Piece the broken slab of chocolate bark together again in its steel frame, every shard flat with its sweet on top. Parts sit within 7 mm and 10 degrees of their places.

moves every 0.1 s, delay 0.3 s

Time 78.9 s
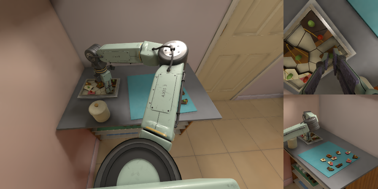C551 R445624365500600500577500436011e527549329

R501485503e500497499
R502484505
R504488509
R505494513500499500500
R505499511
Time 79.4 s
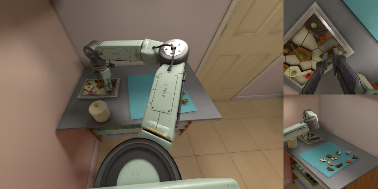C551 R445618366500600500577500436011e527547329

R503503507
hold
R500501501
hold
hold
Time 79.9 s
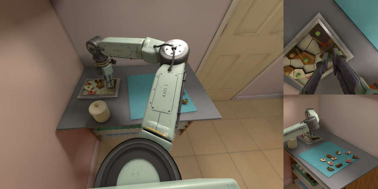C551 R447617371500600500577500437011e527548329

R500504500
R500507500
R500510500
R500510500
R500509500
R500507500
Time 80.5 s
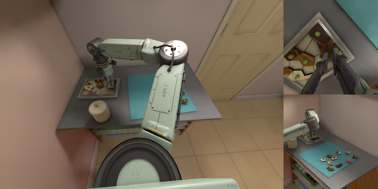C551 R447620371500600500577500437011e527549329

R500505500
R500503500
hold
hold
R500501500500500500508
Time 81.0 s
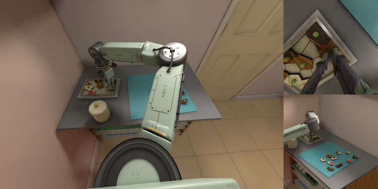C551 R447624371500600500577500437011e527551330

hold
hold
hold
R500500500500500500504
hold
R500499500500500500487
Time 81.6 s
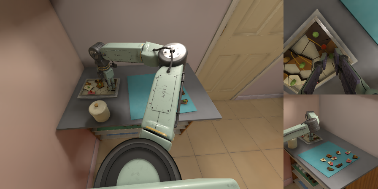C551 R447624371500600500577500437019e527551330

R500495500
R501490500
R505485500500499500500
R511483499500496500513
R525485499500491500500
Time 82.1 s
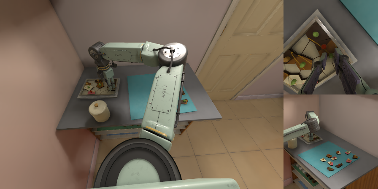C551 R447622371500600500577500437014e527550329

R541489499499486499500
R555493498499482500500
R562498498500479500500
R565500498500478500500
R566501498500477499500
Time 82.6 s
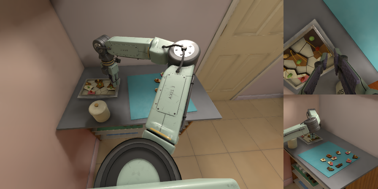C551 R465615370500600500589500454023e541547322

R565501498500477499500e540511468
R565501498499478500500
R565502498499478500500
R563505498500478499500
R556508498500480499500
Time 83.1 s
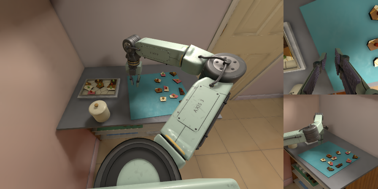C551 R497615369500600500600500490023e565552304

R549510498500483499500
R531508499500489499500
R515506499500495500500
R505503500500498500500
hold
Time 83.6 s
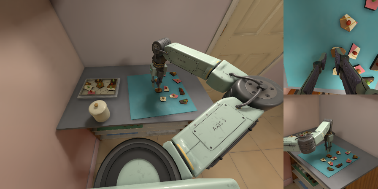C551 R527618367500600500597500526023e576557290

R500500500500500499500
hold
R500501500
R500505500
R500509500
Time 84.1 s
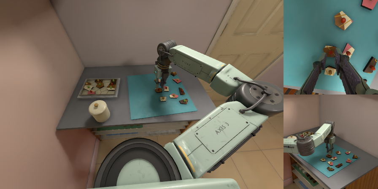C551 R530619367500600500596500529023e576557290

R500511500
R499511500500500500496
R499509500
R500506500
hold
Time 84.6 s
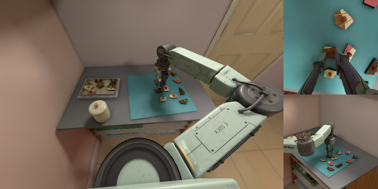C551 R530623367500600500596500529023e577559290

hold
R500500500500500500490
hold
hold
hold
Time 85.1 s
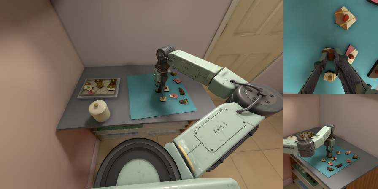C551 R530625367500600500596500529018e577560290

hold
hold
R500494500
R499488500
R496482501500498500500
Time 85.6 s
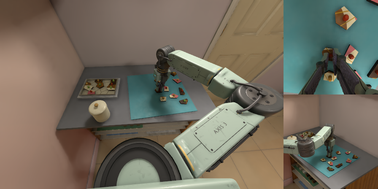C551 R530625367500600500596500529011e577560290

R489480502500493500500
R473481503500484500500
R457486505500475500500
R444493506500467500500
R435498507499462500500
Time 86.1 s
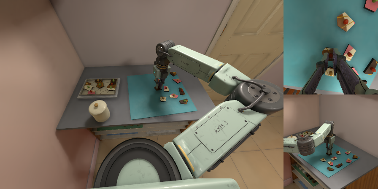C551 R524616368500600500591500540011e574556293

R432500507500460500500
R432500507500460500500
R433500507500461500500
R433500508500460501500
R432500508500459501500
